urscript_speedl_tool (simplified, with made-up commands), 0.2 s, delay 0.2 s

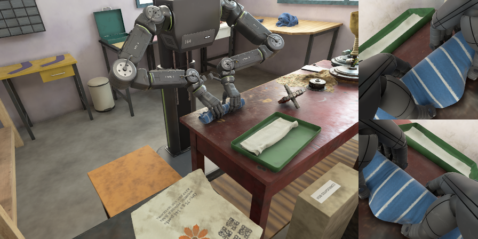R 129 531 911, 20 97 12, 70 -6 -71, 36, tips 14 16 105, 17 66 105, 3 63 106, -11 61 103, -23 59 92. L 188 531 950, -19 97 -14, -40 6 91, 36, tips 14 -14 105, 17 -64 105, 3 -61 106, -10 -59 103, -23 -64 92. Base. Camera 1305, -4 52 85, 100 7 0

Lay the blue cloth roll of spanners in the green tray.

right: speedl(in_tool([0.018, 0.026, -0.086, 0.06, 0.00, 0.02]), a=5)
right: rq_move(188)
right: set_thumb([0.000, 0.007, -0.004])
right: set_index([0.000, 0.000, 0.000])
right: set_middle([0.000, 0.000, 0.000])
right: set_ring([0.000, -0.005, -0.007])
right: set_little([0.000, 0.000, 0.000])
left: speedl(in_tool([0.015, -0.026, -0.090, -0.04, 0.00, 0.00]), a=5)
left: rq_move(188)
left: set_thumb([0.000, 0.000, 0.000])
left: set_index([0.000, 0.000, 0.000])
left: set_middle([0.000, 0.000, 0.000])
left: set_ring([0.000, 0.000, 0.000])
left: set_little([0.000, 0.000, 0.000])
set_base([0.000, 0.000, 0.00])
